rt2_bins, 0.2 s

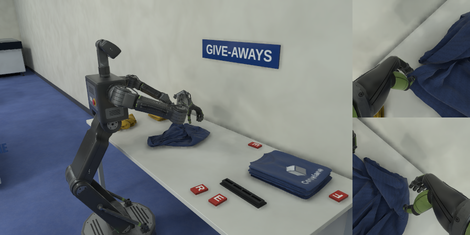R 565 -119 140, 0 0 -100, 99 13 0, 52, tips 15 13 125, 21 80 126, 4 80 126, -13 81 122, -28 83 109. L 584 154 42, -4 -1 -100, -100 -4 4, 0, tips 16 -47 121, 21 -58 126, 5 -55 124, -12 -50 122, -28 -53 110. Base. Camera -425 -1683 828, 45 83 -34, 87 -49 -3

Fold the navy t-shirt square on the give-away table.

0 149 122 125 128 128 124 120 128 126 128 128 128 128 128 128 128 128 128 128 128 128 128 128 128 128 128 128 128 255 128 128 128 128 128 128 128 128 128 128 128 128 128 128 128 128 128 128
